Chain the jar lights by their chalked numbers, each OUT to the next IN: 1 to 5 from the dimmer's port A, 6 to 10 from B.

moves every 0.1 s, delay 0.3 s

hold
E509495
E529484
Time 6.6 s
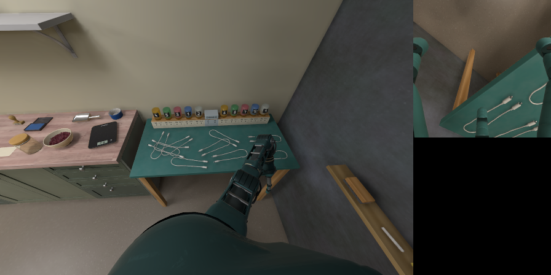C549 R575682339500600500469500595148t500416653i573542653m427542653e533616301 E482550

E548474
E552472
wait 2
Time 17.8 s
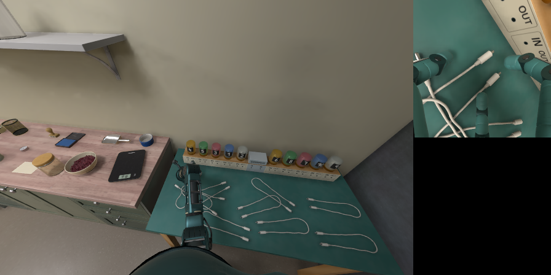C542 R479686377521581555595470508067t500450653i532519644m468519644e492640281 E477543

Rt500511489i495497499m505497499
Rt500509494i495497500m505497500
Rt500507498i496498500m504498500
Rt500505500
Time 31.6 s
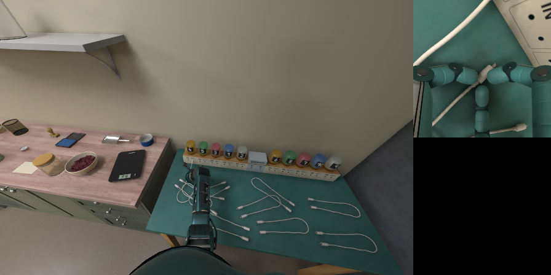C542 R491695378521581555595470507014t500486636i513508636m486508636e496640282 E477543

Rt500504500i496498500m504498500
Rt500503497i495497496m505497496
Rt500511490i486492487m516491485
Rt500518483i479488478m524486474
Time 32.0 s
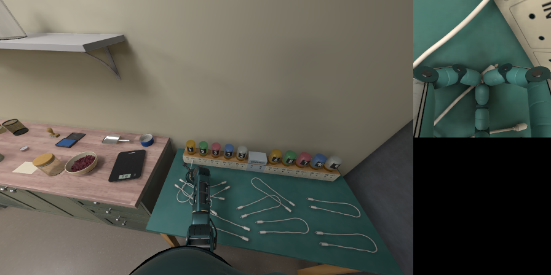C542 R491695378522581555595470507006t500490637i509505636m488507637e496640282 E477543

Rt500520482i479488478m525485473
R499502500
R499498500
R499493500t500521482i479488479
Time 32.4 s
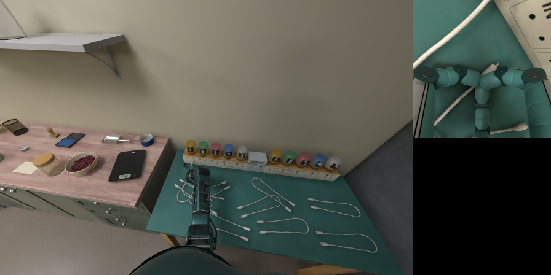C542 R491695378522581555595470507001t500490636i505503632m490506635e496640282 E477543

R500487500t500520483i481489481m524486475
R500482500t500517486i484491485m521488480
R500478500t500517487i485491486m519489481
R500476500
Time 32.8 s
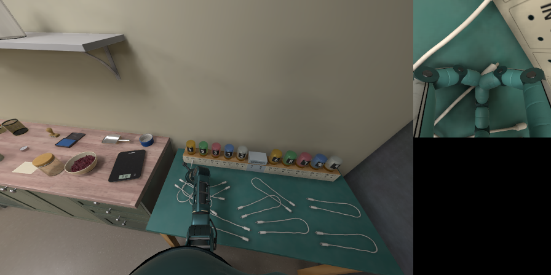C542 R491693377521581555595470507001t500490637i504502633m490506636e496640281 E477543

R500484500m520489481
hold
hold
hold
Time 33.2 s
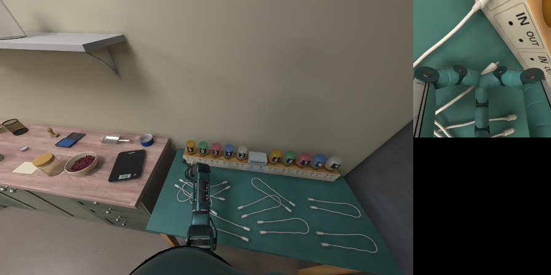C542 R491684377521581555595470507001t500490637i504502633m491505637e496640281 E477543

R499497503501498500500
R498495507501495500500
R497496512501493500500
R496499516502491500500
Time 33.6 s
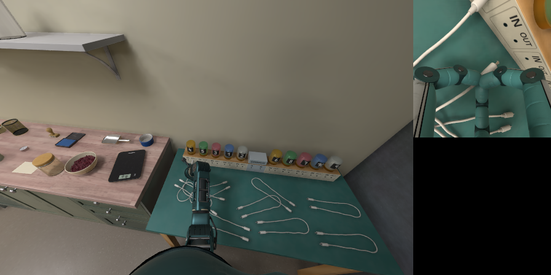C542 R491684377521581555595470507000t500490637i504502633m491505637e496640282 E477543

R496505516502490499500
R497509515502490499500
R499510511501492500500
R499507508501495500500
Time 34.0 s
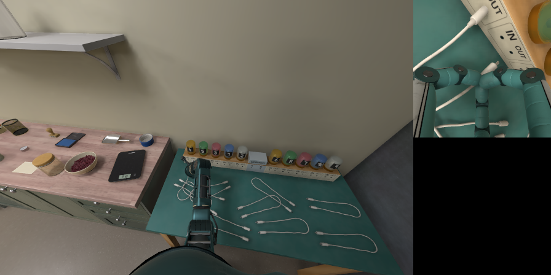C542 R490683383515579559594470517000t500490637i504502633m491505637e497637287 E477543

R500504504
R500501501500499500500
R500500500
hold
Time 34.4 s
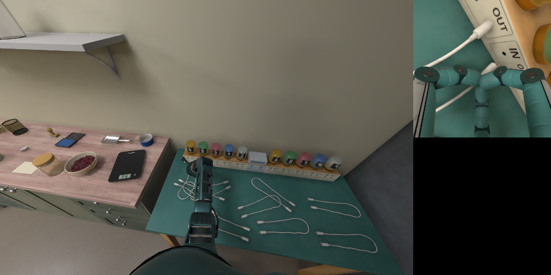C542 R489686387510578561592469525000t500490637i504502633m491505637e498635290 E477543

hold
R501500505
R501500509501501500500
R501499510
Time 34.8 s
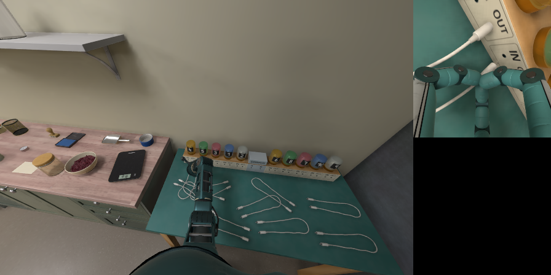C542 R489686387509578561592469526000t500490637i504502633m491505637e498635291 E477543

R501500507
R501500506
R501500507
R502498510
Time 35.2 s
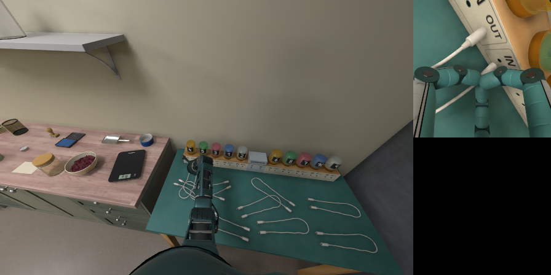C542 R489686391510578562592469525000t500490637i504502633m491505637e498633293 E477543

R502498512500500500500t500518485i483490484m521488479
R502498513t500520483i481489481m523487476
R502498512t500522481i479488478m525486473
R502498511t500522480i479488477m526485471
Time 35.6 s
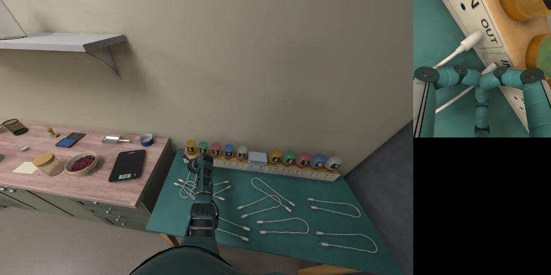C542 R490687394510579561592469525000t500490637i504502633m491505637e498630298 E477543

hold
R501498506
R500498502
R500499501
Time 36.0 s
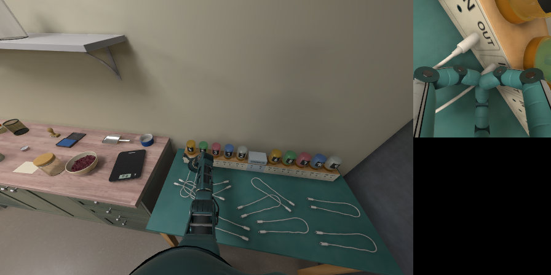C542 R490687395510579561592469525000t500490637i504502633m490506637e498629300 E477543

hold
hold
R500499501
R500500500t500516486i486492485m520489480
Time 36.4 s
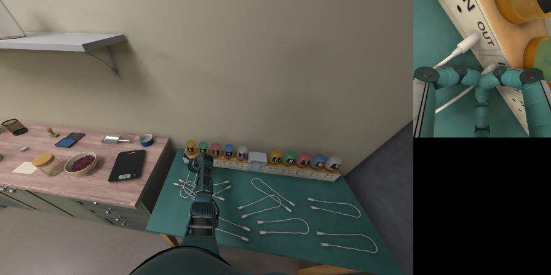C542 R490686393510578561592469525000t500490637i504502633m491505637e498630297 E477543

R500500498t500502495i500500497m505497492
R499500497t500492500i511507503m494503499
R499499495t500490500i512507503m493504499
R499496494m491505502
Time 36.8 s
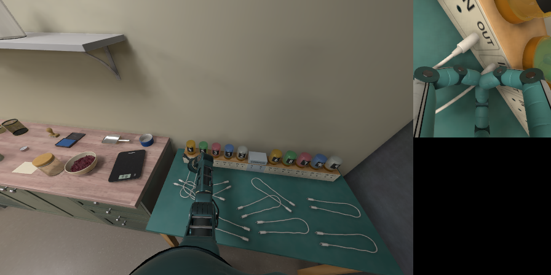C542 R490686393510578562592469525001t500490637i504502633m491505637e498631296 E477543

R499492492m496503501
R498489491t500499500
R498485487t500501500
R498484484500501500500t500501500
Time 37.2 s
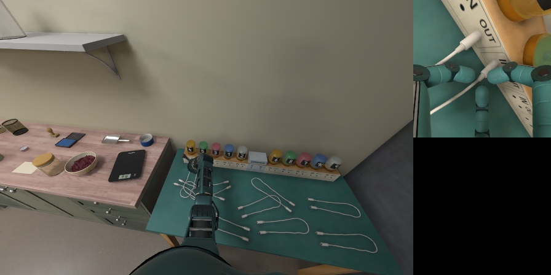C542 R490685391510578562592469525022t500480637i516509636m483510636e498632294 E477543

R500488487500504500500
R503494492499509500500
R508498493499514500500
R512500491499517500500
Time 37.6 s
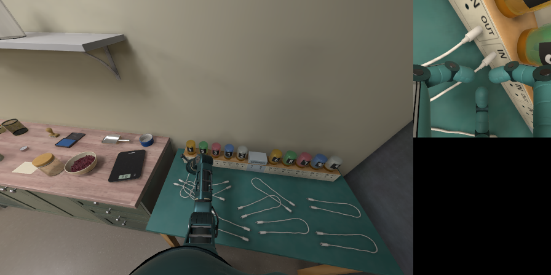C542 R489679386511578561592469523022t500481637i516509636m483510636e497636289 E477543

R516500489499519500500
R519500488499519501500
R521500488500519501500
R522501487500519500500
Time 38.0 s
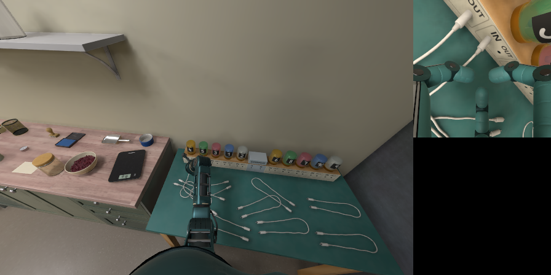C542 R494678382525579556595469502022t500481637i516509636m483510636e497638284 E477543

R522502487500518500500
R523502487499518500500
R523502487499519500500
R522503486499519500500
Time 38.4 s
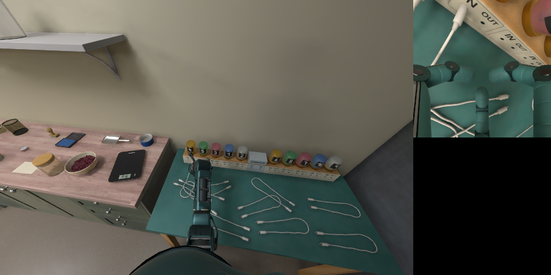C542 R503679376538580547593470476022t500481637i516509636m483510636e497641280 E477543

R522505486500519500500
R522505487500519500500
R521506488500519500500
R520508489500518500500
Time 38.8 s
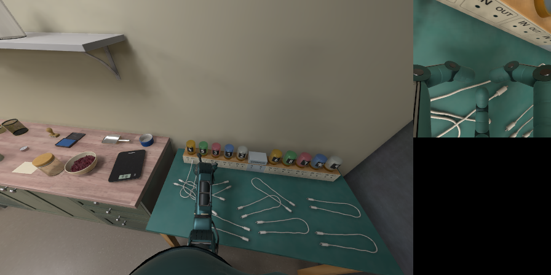C542 R513680370548580535583471453022t500481637i516509636m483510636e498642277 E477543

R516509491500516500500
R512508494500513500500
R508507497500509500500
R505505499500506500500
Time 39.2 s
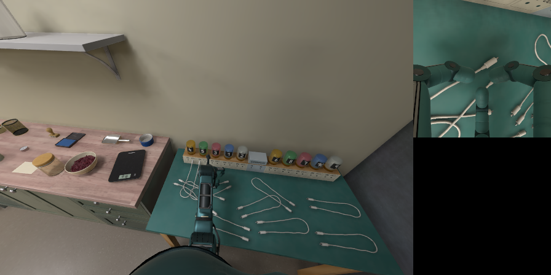C542 R522684365556581520567471431022t500481637i516509636m483510636e498642276 E477543

R502502499
R500500500500501500500
R500500500
R500500500
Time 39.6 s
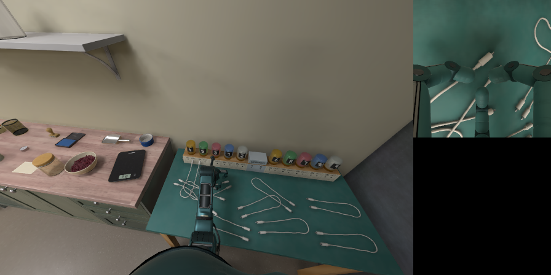C542 R524685364557581515561471426022t500481637i516509636m483510636e498642277 E477543

R502501500t500503500i498499500m502499500
R508506503t500502499i497499499m503499499
R515511505500501500500t500507496i491495494m509495494
R517514506t500501500i499499500m501499500
R514515505500501500500t500505498i494497497m506497497
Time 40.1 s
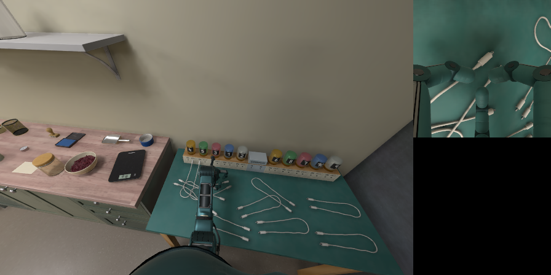C542 R525686364557581515561471426020t500482636i515509636m484509636e499642277 E477543

R508513502t500498502i503502503m497502503
R503511501
R500509500m497502503
R500508500
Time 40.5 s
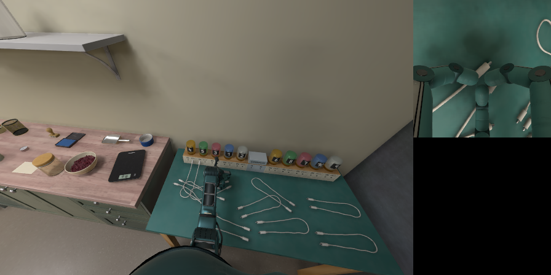C542 R531692366557581514560471425008t500487634i510506634m489506634e501641279 E477543

R500505500
R500504500
hold
Rt500503500i498499500m501499500
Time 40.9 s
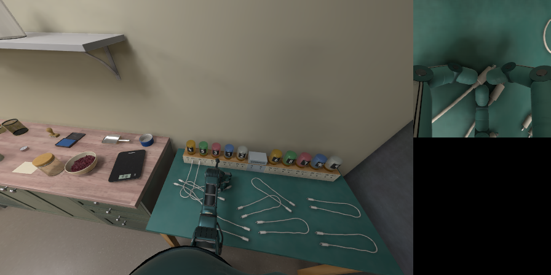C542 R531695367557581514560471425015t500484636i513508636m487508636e501641280 E477543

R500504500500500500500t500505500i496498500m503498500
Rt500505500m503498501
Rt500504500i496498500m503498501
Rt500499500i496498500m499501501
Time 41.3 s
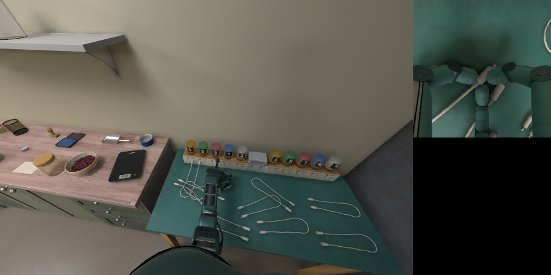C542 R531695366557581514560470426011t500487636i512507636m488507635e501641280 E477543

Rt500500499i500500501m500500499
Rt500504497i496498497m504497497
Rt500504498
hold
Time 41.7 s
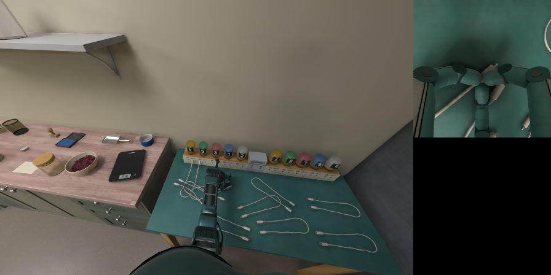C542 R531695367557581514560470426007t500488637i509505636m489507636e501641280 E477543

Rt500504497m506497496
R500503501t500505497m506496496
R500498501t500506496m507496495
R500493500
